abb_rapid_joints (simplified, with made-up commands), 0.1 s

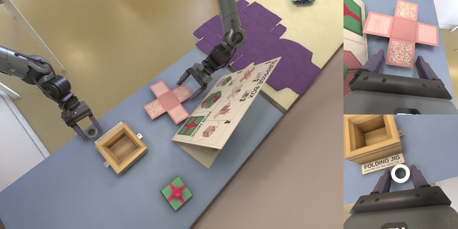R joints -13 43 -71 83 42 -18 -128, 217 -281 26, 66 4 -75, 6 -100 0, 55. L joints -5 23 -18 64 -61 -11 151, 266 158 34, 0 -69 -72, -100 0 0, 87. Torso joints 772. Base. Camera 549 -170 726, -29 27 -92, 56 82 7
T_ROB_R: MoveAbsJ [-13.5,43.1,-71.2,82.6,41.9,-18.0,-127.6], v10, fine, tool0;
T_ROB_R: g_MoveTo 55.0;
T_ROB_L: MoveAbsJ [-4.5,23.4,-18.1,63.9,-61.1,-11.4,150.7], v10, fine, tool0;
T_ROB_L: g_MoveTo 87.0;
Set_torso [771.9];
Set_base [0.0,0.0,0.0];

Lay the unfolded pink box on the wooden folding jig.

T_ROB_R: MoveAbsJ [-13.2,42.3,-71.1,81.2,41.5,-17.4,-127.2], v60, fine, tool0;
T_ROB_R: g_MoveTo 52.0;
T_ROB_L: MoveAbsJ [-4.0,23.0,-18.5,62.5,-60.5,-11.2,149.9], v60, fine, tool0;
T_ROB_L: g_MoveTo 83.0;
